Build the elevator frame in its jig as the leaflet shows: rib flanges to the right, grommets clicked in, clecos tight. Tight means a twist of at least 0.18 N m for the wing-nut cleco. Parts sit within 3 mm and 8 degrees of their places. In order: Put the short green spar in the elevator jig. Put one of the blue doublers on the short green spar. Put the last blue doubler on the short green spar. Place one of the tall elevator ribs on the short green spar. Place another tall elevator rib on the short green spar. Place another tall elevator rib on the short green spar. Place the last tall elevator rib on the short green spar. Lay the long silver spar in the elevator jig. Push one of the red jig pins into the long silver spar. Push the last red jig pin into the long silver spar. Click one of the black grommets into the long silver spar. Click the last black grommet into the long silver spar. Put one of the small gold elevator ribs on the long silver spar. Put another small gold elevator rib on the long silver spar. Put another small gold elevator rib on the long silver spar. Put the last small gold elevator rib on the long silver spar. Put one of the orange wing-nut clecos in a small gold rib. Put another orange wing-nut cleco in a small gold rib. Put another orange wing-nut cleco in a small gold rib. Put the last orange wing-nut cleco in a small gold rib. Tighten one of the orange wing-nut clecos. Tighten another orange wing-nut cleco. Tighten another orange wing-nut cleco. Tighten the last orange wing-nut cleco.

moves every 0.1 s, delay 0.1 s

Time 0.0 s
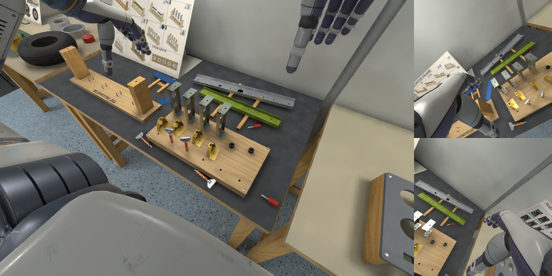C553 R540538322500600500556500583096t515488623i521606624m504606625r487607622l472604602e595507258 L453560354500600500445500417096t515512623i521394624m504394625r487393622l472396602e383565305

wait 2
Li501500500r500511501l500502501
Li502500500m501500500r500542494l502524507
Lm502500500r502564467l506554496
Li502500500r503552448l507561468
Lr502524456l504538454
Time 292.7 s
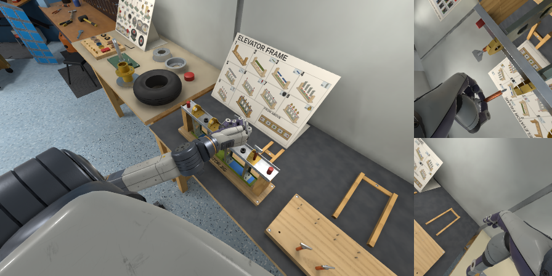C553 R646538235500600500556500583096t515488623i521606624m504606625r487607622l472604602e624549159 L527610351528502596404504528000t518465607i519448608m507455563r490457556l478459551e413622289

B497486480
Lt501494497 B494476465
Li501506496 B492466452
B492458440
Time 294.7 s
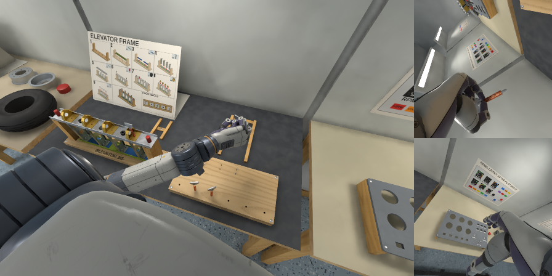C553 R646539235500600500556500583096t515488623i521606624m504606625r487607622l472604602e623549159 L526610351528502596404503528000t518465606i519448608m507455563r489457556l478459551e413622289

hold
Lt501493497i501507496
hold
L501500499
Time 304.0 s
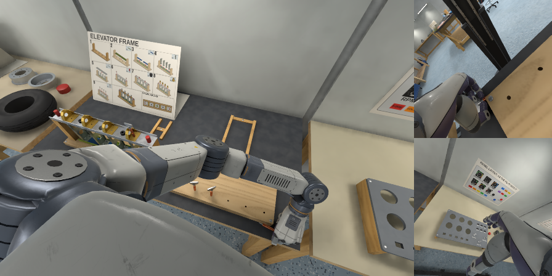C553 R646539235500600500556500583096t515488623i521606624m504606625r487607622l472604602e624549159 L561679281500600500548500588000t518465606i519445607m507456568r490460561l479460555e501607314

L501486500m500500497r500499498l500500498
L501478500i501507497m500500497r500499498l500499498
L501468500500499499500m500499498
L501458500m500499498r500499498
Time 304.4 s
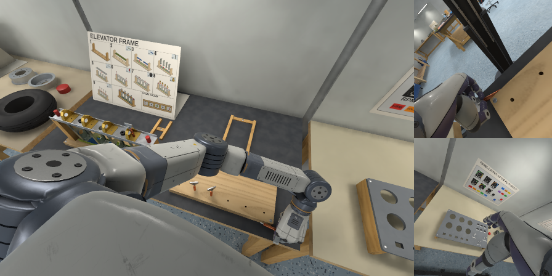C553 R646539235500600500556500583096t515488623i521606624m504606625r487607622l472604602e623549159 L561673281500600500548500588000t518464605i519446608m507456564r490459558l478460552e500606316

L501451500499499499500i501507496r500499499l500499499
L501447500499499500500e499482516
L501445499499498500500e501479516
L501445499499498499500
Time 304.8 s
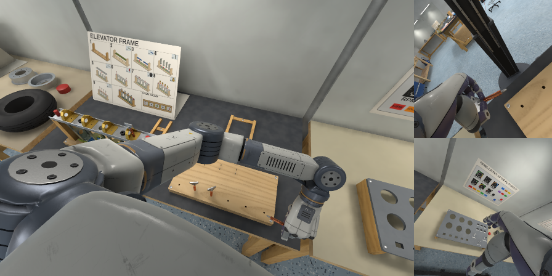C553 R646539235500600500556500583096t515488623i521606624m504606625r487607622l472604602e624549159 L562653281502600500547499589000t518464606i519446608m507455563r490458556l478458551e499600323

L501445499
L501445500499498500500e505474512
L502444500499498500500e506465515
L501445500499498499500e506465513
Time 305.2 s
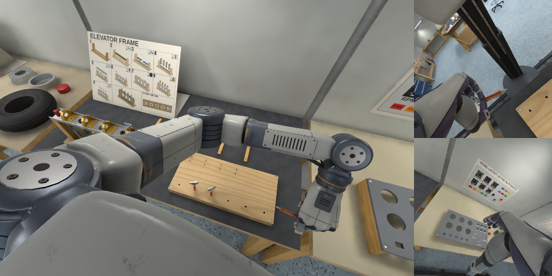C553 R646539235500600500556500583096t515488623i521606624m504606625r487607622l472604602e624549159 L562629281503600499544499590000t518464606i519446608m507455563r490458556l478458551e500590329

L501445499499498499500e505461513
L499445500500498499500e502462512
L495446503500496498500e496468512
L489447506499494496500e489474513
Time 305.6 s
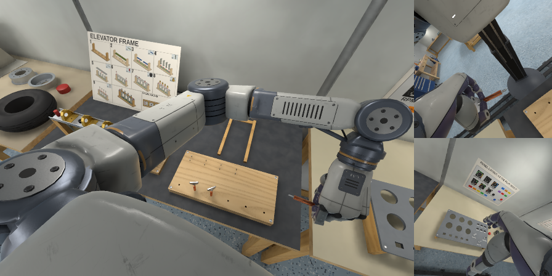C553 R646539235500600500556500583096t515488623i521606624m504606625r487607622l472604602e623549159 L562605281505600499541499591000t518464606i519446608m507455563r490458556l478458551e502574334

L482450511499492494500
L474454515500489492500
L466461519500487490500
L459470522500485489500
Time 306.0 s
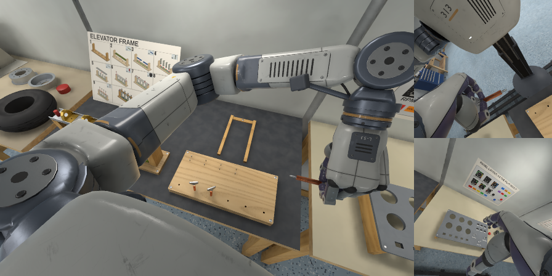C553 R646539235500600500556500583096t515488623i521606624m504606625r487607622l472604602e623549159 L555584285514599500530496595000t518464606i519446608m507455563r490458556l478458551e493564341

L455479524500484488500
L452486526500483487500
L451493527501482488500
L450497527501482488500
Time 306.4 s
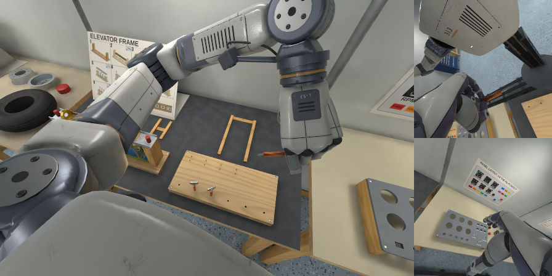C553 R646539235500600500556500583096t515488623i521606624m504606625r487607622l472604602e623549159 L537574295532595505506492600000t518464606i519446608m507455563r490458556l478458551e465564349

L451499526501483487500
L451500526502483488500
L459500522502485490500
L477500512501492495500
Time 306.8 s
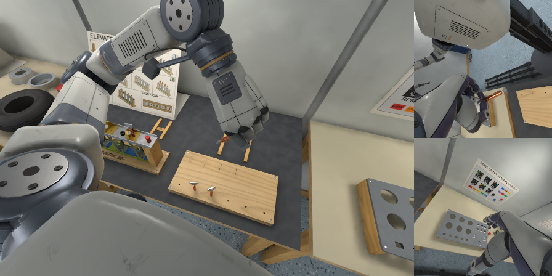C553 R646539235500600500556500583096t515488623i521606624m504606625r487607622l472604602e624549158 L517572307546587518478492597000t518464606i519446608m507455563r490458556l478458551e425567342

L494500503501498499500
Lt501495498
Lt500497499i501504497
Lt500498500i501503498m500500501
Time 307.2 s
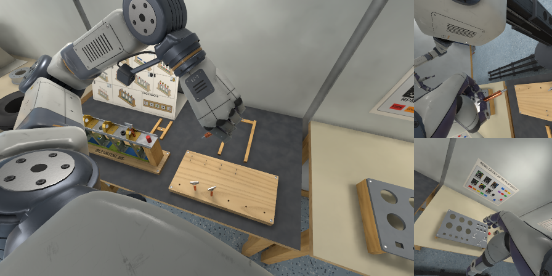C553 R646539235500600500556500583096t515488623i521606624m504606625r487607622l472604602e624549159 L511572310549584523470492595000t518464606i519446608m507455563r490458556l478458551e413566337

Lr500500501l501501501
L497500500m500501502
L498500501
hold
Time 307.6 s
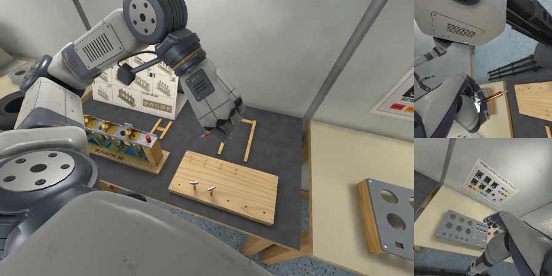C553 R646538235500600500556500583096t515488623i521606624m504606625r487607622l472604602e624549159 L511572310549584523470492595000t517465607i519446607m507455564r490458557l478459552e414566337

L501500500499500500500
hold
hold
Le504506501
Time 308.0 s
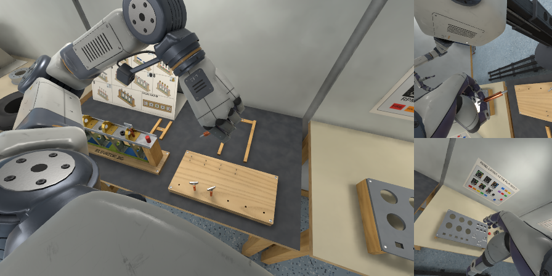C553 R646539235500600500556500583096t515488623i521606624m504606625r487607622l472604602e623549159 L511572310549584522470493595000t517465607i519446607m507456565r490458557l479459552e412566336

Le511517503
Le517525504
Le521528504
Le523528503
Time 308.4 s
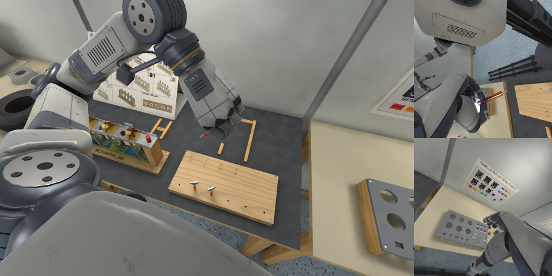C553 R646539235500600500556500583096t515488623i521606624m504606625r487607622l472604602e624549159 L511572310549584522471493595000t517465607i519446607m507456565r490458557l479459552e417572338

Le526528502
Le529529501
L495500503501498499500t501496498l500500501e518526497
L479500512502492495500i500504497e480518483
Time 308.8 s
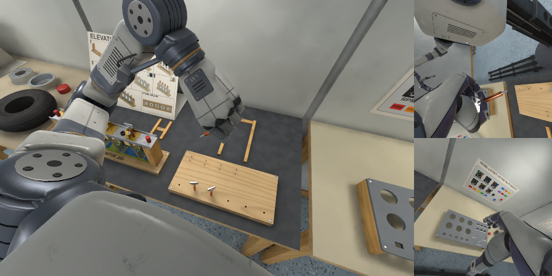C553 R646539235500600500556500583096t515488623i521606624m504606625r487607622l472604602e624549159 L511572310549584522471493595000t517465607i519446607m507456565r490458557l479459552e427584338

L464500519503487492500t501495498m500499499r500500499l500499499e449514468
L457500521505485491500t501495498i501505497e448517460
L457500521506486490500t501494497r499499499e467528458
L458499522506485490500t501493497i501506496m500500499e486538460
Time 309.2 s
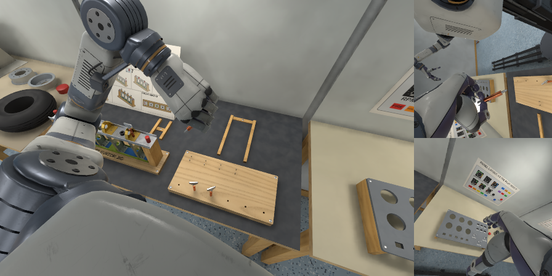C553 R646539235500600500556500583096t515488623i521606624m504606625r487607622l472604602e623549159 L498572317553578533455493589000t518464606i519446607m507455564r490458557l478458551e413592326

L457500525507483491500i501507496e492537459
L456501526508482491500e486528455
L453501526508482491500t501493497e481520452
L451500525509483492500e482515452
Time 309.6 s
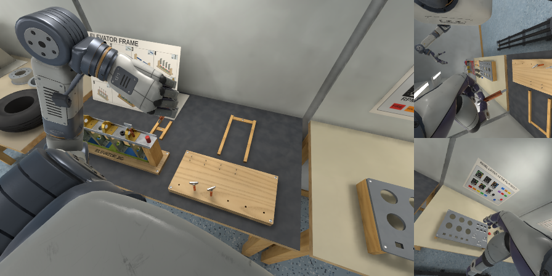C553 R646539235500600500556500583096t515488623i521606624m504606625r487607622l472604602e623549158 L479571328554565553434493575000t518464606i519446607m507455563r489457556l478458551e407608308

L451500526510482492500e491515458
L453500526511482493500e503518467
L455500527512482493500e504516468
L455501528512482493500e507516472
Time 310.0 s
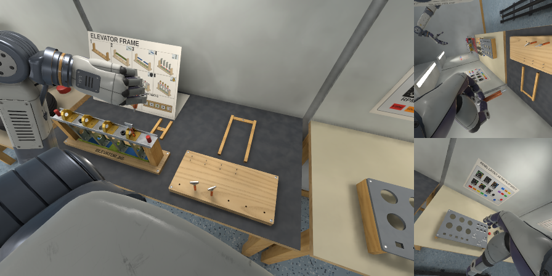C553 R646538235500600500556500583096t515488623i521606624m504606625r487607622l472604602e624549159 L459571340545550574417493555000t518464606i519446607m507455563r489457556l478458551e404615290

L453504527512481494500e515518479
L453507526511482494500
L454511526511483494500
L455516525511484495500
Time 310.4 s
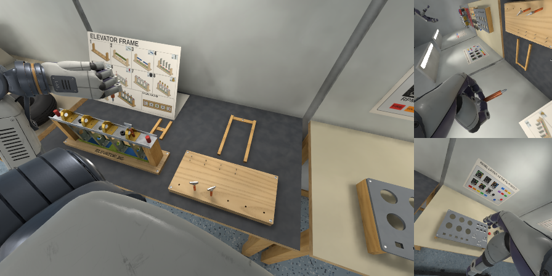C553 R646539235500600500556500583096t515488623i521606624m504606625r487607622l472604602e624549159 L438572352527533591405494530000t518464606i519446607m507455563r489457556l478458551e409622281

L456520524510485495500
L459525522509486496500
L459530521509487497500
L461533518508489498500
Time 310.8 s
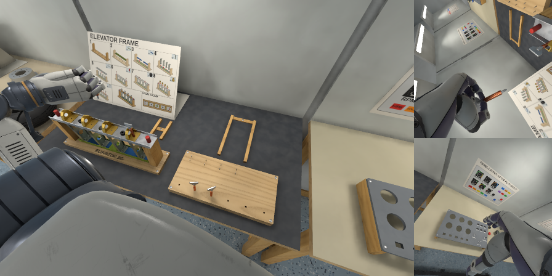C553 R646539235500600500556500583096t515488623i521606624m504606625r487607622l472604602e623549159 L418580362508518598400498508000t518464606i519446607m507455563r489457556l478458551e419629276

L463538517507490498500
L466541515505492498500
L468543513504493499500
L470543511504493500500
